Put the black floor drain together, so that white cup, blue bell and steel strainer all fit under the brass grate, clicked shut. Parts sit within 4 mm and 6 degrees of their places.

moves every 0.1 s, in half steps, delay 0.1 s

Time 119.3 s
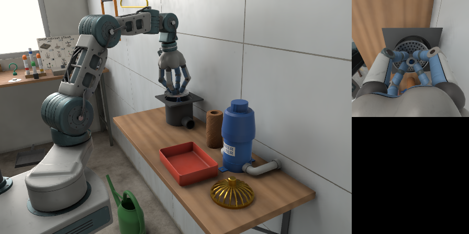C522 R496585529509599504595493469022t500482657i522500657m500523657r481500656e441521473

hold
hold
R498502499
hold
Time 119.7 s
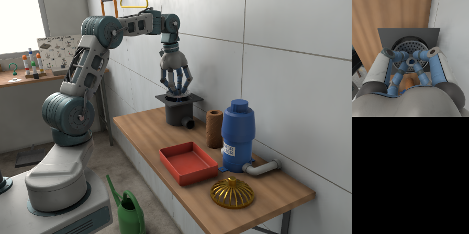C522 R497586530510599505595492469022t500482657i522500657m500523657r481500656e442522474

Ri486501493r513501494
hold
R501506498i486501493r513501494
R501512498i486501493r513501494
R501520498i486501493r513501494
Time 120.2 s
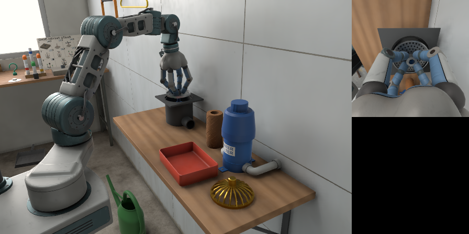C522 R497586530510599505595492469022t500482657i522500657m500523657r481500657e442522473

R500524500i486501493r513501494e495508504
R500526500i486501493m500483492r513501494
R498526499i486502494r513501494
R501526498i486502494r513502494
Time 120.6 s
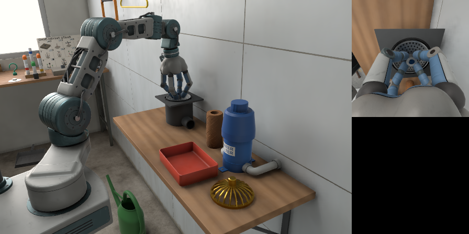C522 R497591530510599505595492469022t500482657i522500657m500523657r481500657e442523474

R501524498i486502494r513502494
R500520500i486502493r512502494
R500514500i486502493r512502494
Ri486502493r512502494
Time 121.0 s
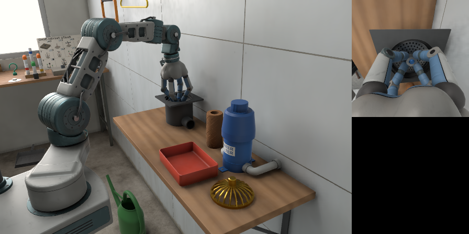C522 R497596530510599505595492469022t500482657i522500657m500523657r481500657e442523474

Ri486502493r512502494
Ri486502493r512502494
Ri486502493r512502494
Rt500506497i489501495m500487494r509501495
Rt500502499i496500498m500496498r503500498
Rt500499500i501500500m500501500r499500500
R500504500500502500500t500497500i503500500m500503500r497500500
R500502500t500495500i504500500m500504500r496500500
R500496500r496500500
